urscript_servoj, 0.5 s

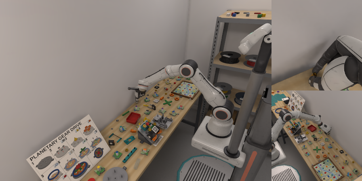R joints -5 39 87 -58 39 84, 802 -10 31, 13 11 -99, 64 -77 0, 0, tips 22 53 176, 23 81 178, 9 62 94, -14 58 84, -30 58 75. Torso joints 504. Base. Camera -60 1024 1004, 54 -65 -54, -80 -60 -8
servoj([-0.0814, 0.6772, 1.5216, -1.0143, 0.6788, 1.4729])
rq_move(255)
set_thumb([0.022, 0.053, 0.176])
set_index([0.023, 0.081, 0.178])
set_middle([0.009, 0.062, 0.094])
set_ring([-0.014, 0.058, 0.084])
set_little([-0.030, 0.058, 0.075])
set_torso([0.504])
set_base([0.000, 0.000, 0.0000])

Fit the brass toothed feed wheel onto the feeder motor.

servoj([-0.0818, 0.6511, 1.5132, -0.9840, 0.7078, 1.4190])
set_thumb([0.022, 0.060, 0.174])
set_index([0.024, 0.074, 0.175])
set_middle([0.009, 0.064, 0.089])
set_ring([-0.014, 0.060, 0.079])
set_little([-0.031, 0.060, 0.072])
set_base([0.000, 0.000, -0.0001])
